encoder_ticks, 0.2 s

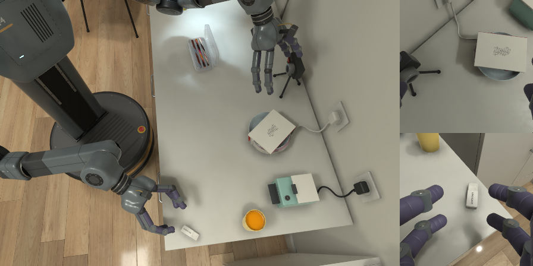R joints 12 25 -34 112 -2 -59 120, 733 -121 827, 81 13 -57, 22 -97 8, 57, tips 22 -38 176, 22 38 176, -22 38 176, -22 -38 176. L joints 32 45 2 93 -135 91 -90, 737 433 990, 57 0 -82, -1 -100 0, 151, tips 22 92 173, 22 -92 173, -22 -92 173, -22 92 173. Torso joints 562. Camera 849 -149 1664, -24 33 -91, 79 61 1
2181,2329,1662,3319,2026,1382,3416,57,22,-38,176,22,38,176,-22,38,176,-22,-38,176,2416,2556,2073,3103,511,3085,1024,151,22,92,173,22,-92,173,-22,-92,173,-22,92,173,562

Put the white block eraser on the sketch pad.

2239,2279,1669,3229,2027,1383,3447,57,22,-38,176,22,38,176,-22,38,176,-22,-38,176,2416,2557,2073,3103,512,3085,1024,151,22,93,174,22,-93,174,-22,-92,173,-22,93,173,562
